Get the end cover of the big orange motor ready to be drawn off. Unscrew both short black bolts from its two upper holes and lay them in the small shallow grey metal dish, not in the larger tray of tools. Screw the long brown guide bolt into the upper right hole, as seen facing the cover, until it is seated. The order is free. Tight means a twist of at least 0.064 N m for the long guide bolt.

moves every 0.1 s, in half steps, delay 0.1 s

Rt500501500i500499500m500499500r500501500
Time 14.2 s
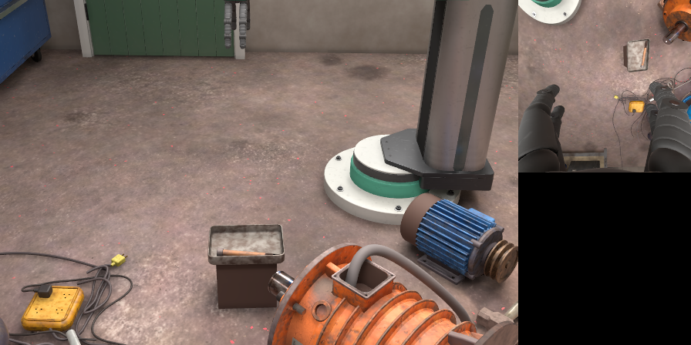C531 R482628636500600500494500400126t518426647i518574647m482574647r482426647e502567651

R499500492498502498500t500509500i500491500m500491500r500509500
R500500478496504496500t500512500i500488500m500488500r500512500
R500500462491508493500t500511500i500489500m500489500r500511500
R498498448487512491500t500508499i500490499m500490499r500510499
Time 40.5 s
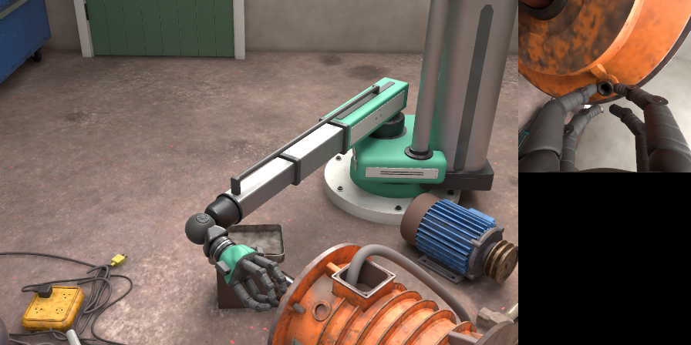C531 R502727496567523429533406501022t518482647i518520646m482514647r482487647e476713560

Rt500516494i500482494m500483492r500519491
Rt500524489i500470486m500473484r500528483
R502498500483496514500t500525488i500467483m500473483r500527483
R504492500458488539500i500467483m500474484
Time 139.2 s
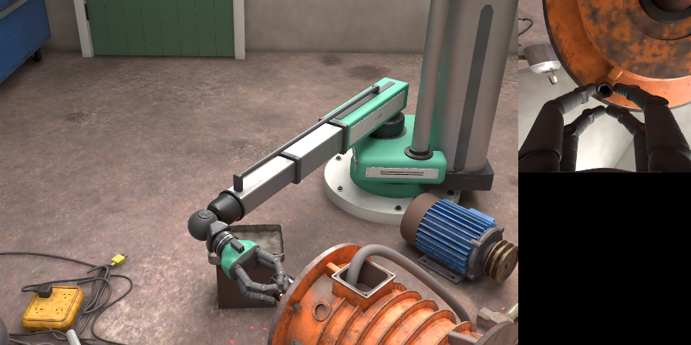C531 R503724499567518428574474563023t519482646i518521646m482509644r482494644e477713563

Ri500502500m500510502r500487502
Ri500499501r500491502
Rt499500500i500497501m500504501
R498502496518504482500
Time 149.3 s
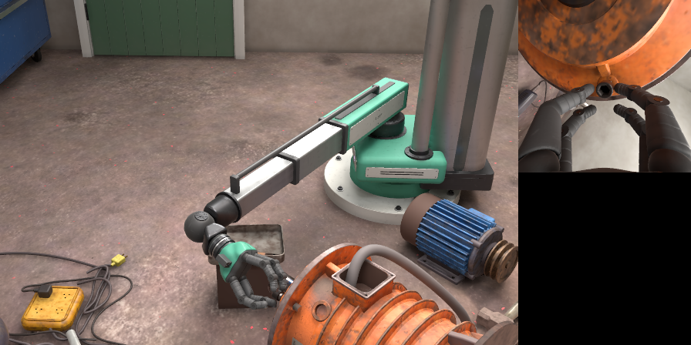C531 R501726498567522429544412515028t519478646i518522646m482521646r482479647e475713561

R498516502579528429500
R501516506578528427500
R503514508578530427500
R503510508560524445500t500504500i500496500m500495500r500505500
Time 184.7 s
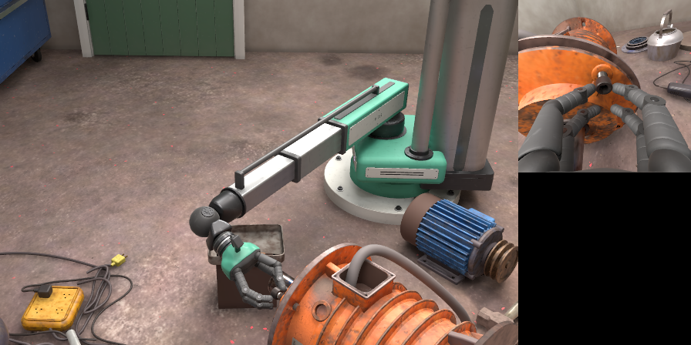C531 R502733504565532431424525440022t518480647i518518647m482516647r482486645e478713567

Ri500500499m500495499r500503501
Rt500503499i500496498m500498499r500499500
Rt500512496i500483493m500486494r500511495
Rt500521492i500471486m500475486r500521488
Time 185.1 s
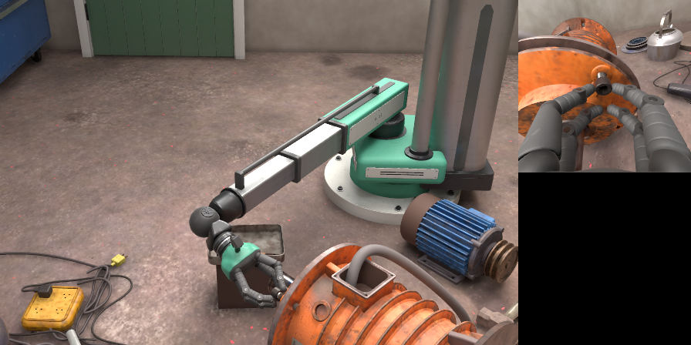C531 R502733504565532431424525441020t518480646i518516647m482511646r482490645e478713566

Rt500526488i500464480m500470481r500529483
Rm500475484r500525485
R497498494484492518500
R493500491457478545500
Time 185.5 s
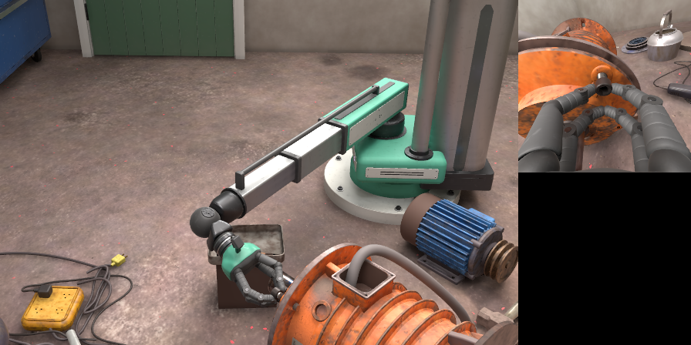C531 R503733504565531431424523440016t518482646i518515646m482504643r482494643e478713566

R490498487439470565500
R490494487429468570500
R492490487427466571500
R497486488427466571500
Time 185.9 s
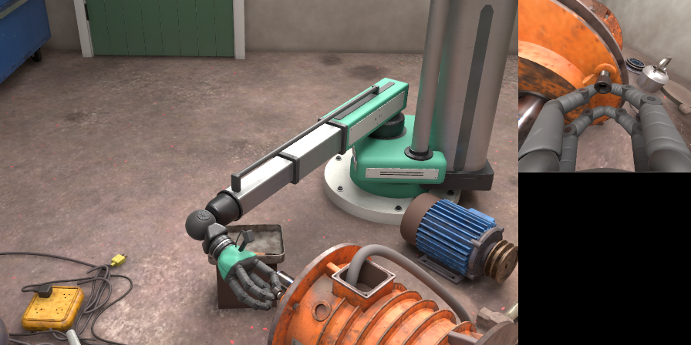C531 R500733501564531430442460429013t518484646i518513645m482504643r482494643e476713564

R501484492425466569500
R506482495425466569500i500469483
R508482497425468569500
R512484501423470571500
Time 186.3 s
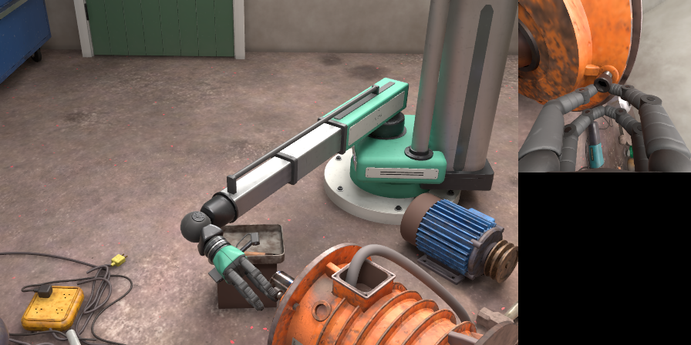C531 R498729498565527429491410458012t518484646i518512645m482504643r482494643e473713562

R515486504423472571500
R517490506426472573500
R519492510426474573500i500468482
R519494512426476575500
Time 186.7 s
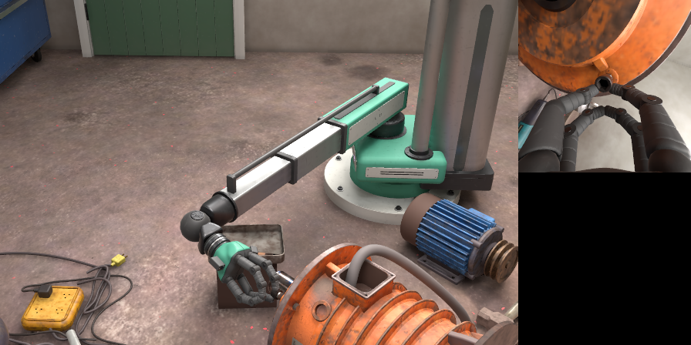C531 R498725498566520428543411515012t518486645i518514645m482504643r482494643e473713562

R519498512426478575500
R520502514428478576500
R517508512445484563500t501510496i500481492m500487493r500513494
R511510505474492533500t500499500i500499500m500499500r500501500
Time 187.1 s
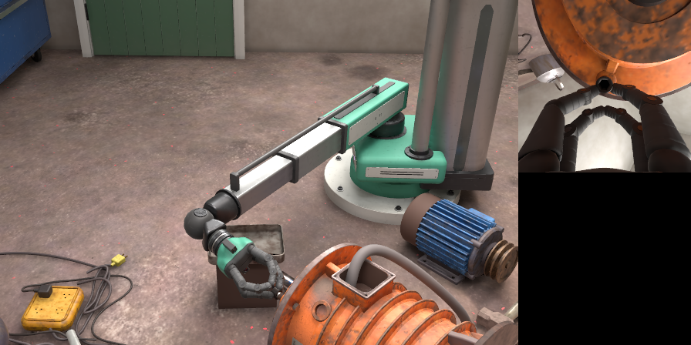C531 R501722500567516428572463559012t517487644i518515646m482504643r482494643e475713564

R506512501493496513500t500498500i500501500m500501500r500499500
Rt501497500i500500499m500502500r500498500
Rt501498500i500499499m500503500r500497500
Rt501496500i500502499m500510501r500491501
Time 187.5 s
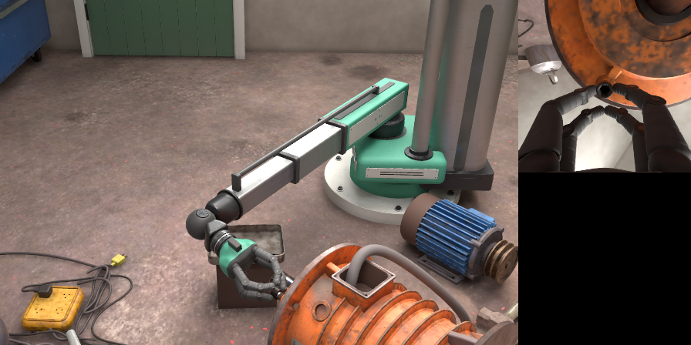C531 R502724501567517428573474563021t517482645i518519647m482507644r482492644e476713564

Rt501494501m500512502r500489502
Rt501494501i500503499m500512502r500490502
Rt500498501i500502500r500493502
Rt500501500m500505501
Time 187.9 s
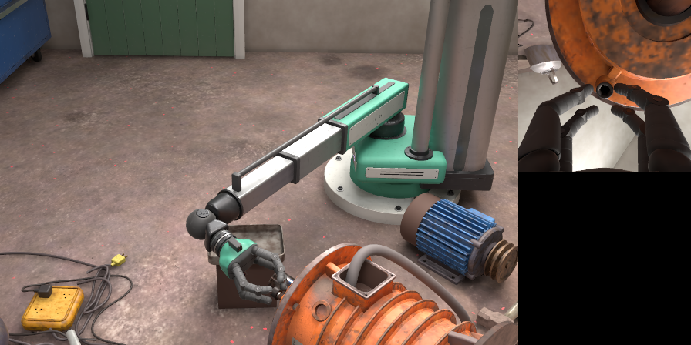C531 R502724501567517428574474563030t519476646i518522646m482518646r482482645e476713564

R496502498516504484500i500500501r500497501
R491504495545512455500t500501500
R487508493567518436500
R489510493573520431500
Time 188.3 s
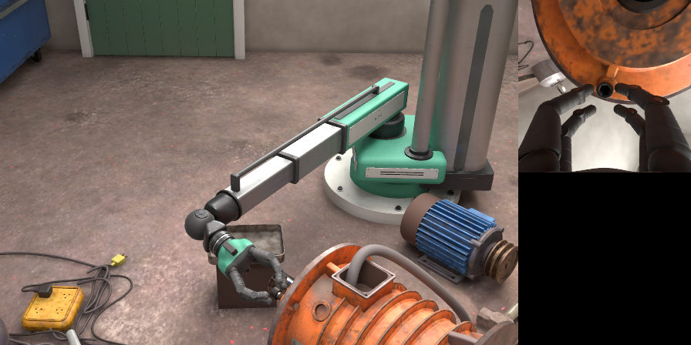C531 R501724500567518428568445549029t518478646i518522647m482522646r482478646e475713564

R491510495573520431500
R494512497573522431500
R494514501575524433500
R496516502575524433500
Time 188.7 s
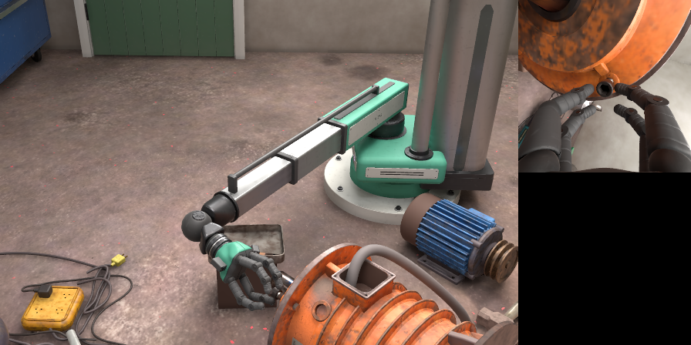C531 R499727499566523429530405497029t518478646i518522647m482522646r482478647e474713562

R498514504575526433500
R501514506573528433500
R503512510573528433500
R505510509573530431500
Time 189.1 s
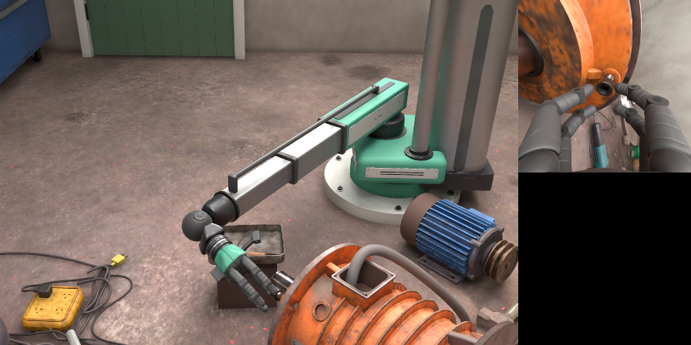C531 R499731500565528430476420445029t518478646i518522647m482522646r482478647e474713563

R507508511571532432500
R510506513569532432500
R511504511569532430500
R513502509569532430500
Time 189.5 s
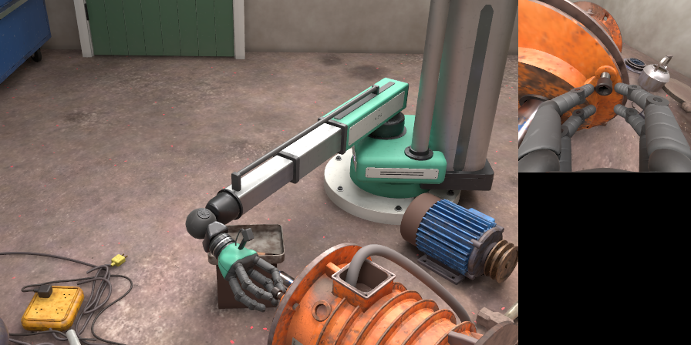C531 R501732503565531430432481429029t518478646i518522647m482522646r482478647e476713565

R513500507552524446500
R508498501525512473500
Rr500495502
R504498498r500493502
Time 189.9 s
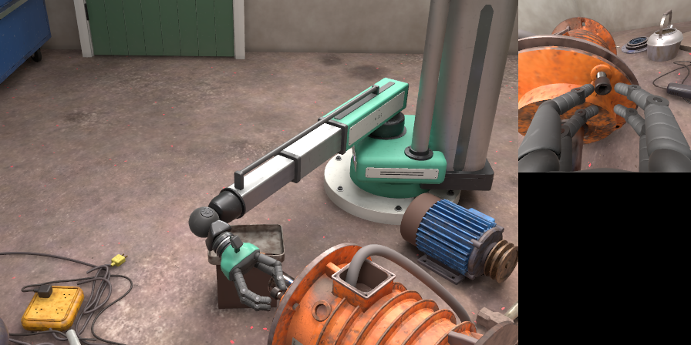C531 R502733504565532431424526441029t518478646i518522647m482522646r482482645e478713566

Rr500492503
hold
Rr500491503
Rr500490503
Rr500489503
Rr500488504
Rr500488504
Rr500487504
Rt500504500i500494500m500496500r500500502
Rr500503501
Ri500494500m500496501r500503501
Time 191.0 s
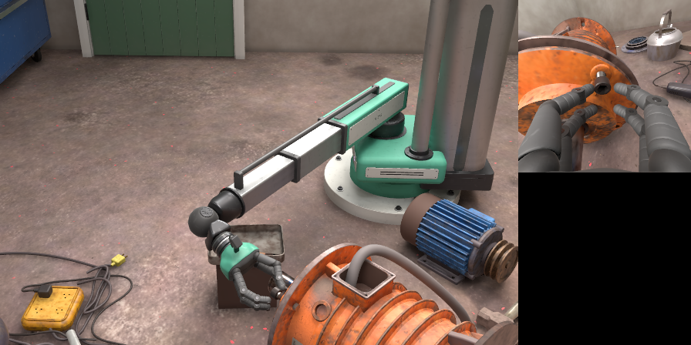C531 R502733504565532431424526440025t518479646i518520647m482520646r482481646e477713567

Rt500504500i500494499m500496500r500504500
Rt500499500i500499499m500495500
Rm500494500r500503501
Rm500495500r500503501
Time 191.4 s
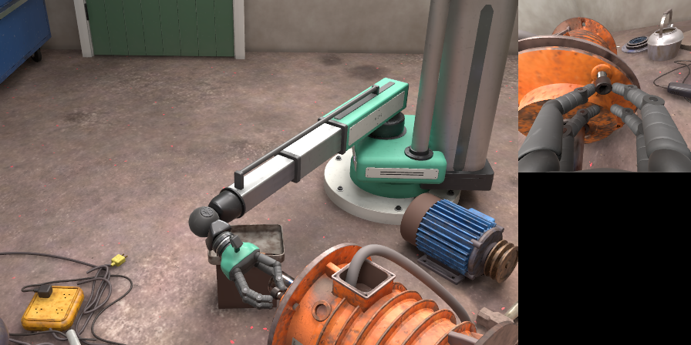C531 R502733504565532431424526440021t518481647i518518647m482515647r482485646e478713567

Rm500495500r500503501
Rr500503501
Rt500505498i500492497m500493497r500505498
Rt500515495i500479491m500481490r500516492
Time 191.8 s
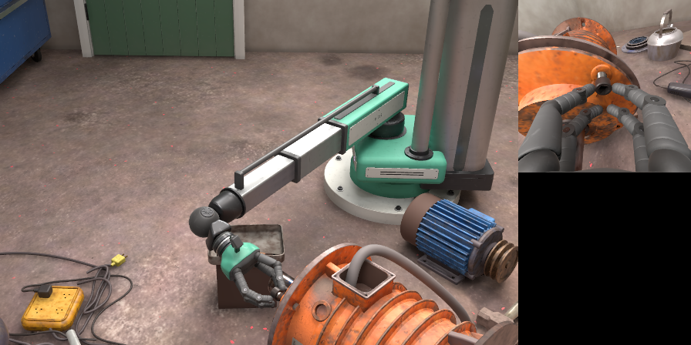C531 R502733504565532431424526441022t518480646i518518647m482510647r482490646e478713566

Rt500523490i500468483m500471482r500526484
R498498496484492518500t500517493i500474488m500481489r500518490
R493498491457480545500t500509497i500484494m500491496r500509496
R491498489439470563500t500508497m500492496r500508496
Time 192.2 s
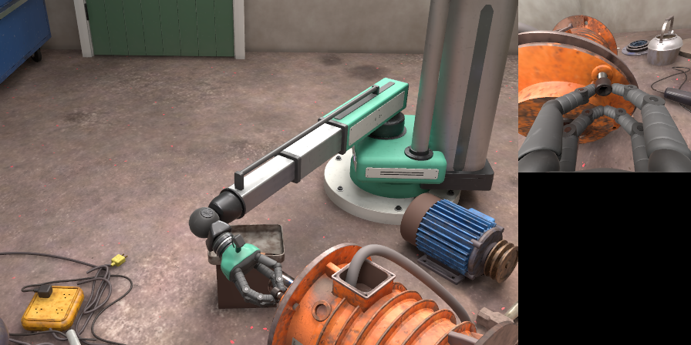C531 R502732503565531431425512435017t518483645i518516646m482504643r482494643e478713566

R489498487433468570500i500486495
R490494487431468570500t500511496i500482493m500488494r500512495
R495492489429468570500t500515494i500479491m500485491r500515492
R497490490427468569500t499518492i500476489m500482489r500518490
